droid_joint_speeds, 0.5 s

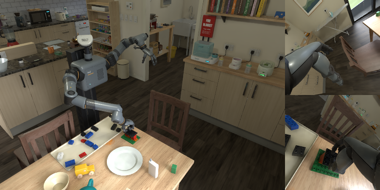R joints 70 52 -78 80 118 -50 -55, 624 -123 68, 0 1 -100, 15 99 1, 4, tips 17 32 107, 25 61 109, 6 44 75, -13 40 66. L joints 97 125 -70 115 -80 78 -151, 432 377 433, 1 0 -100, -97 -26 -1, 96, tips 17 13 122, 29 -106 123, 6 -107 125, -18 -107 121. Torso joints 608. Base. Camera 1450 -943 1106, -54 66 -52, 77 64 0

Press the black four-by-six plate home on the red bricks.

[-0.09, -0.12, 0.02, -0.16, -0.02, 0.01, -0.10, 0.95, 0.000, 0.000, 0.000, 0.000, 0.000, 0.000, 0.000, 0.000, 0.000, 0.000, 0.000, 0.000, -0.01, -0.03, 0.00, -0.02, -0.01, 0.00, 0.01, 0.00, 0.000, 0.000, 0.000, 0.000, 0.000, 0.000, 0.000, 0.000, 0.000, 0.000, 0.000, 0.000, 0.000, 0.000, 0.000, 0.000]
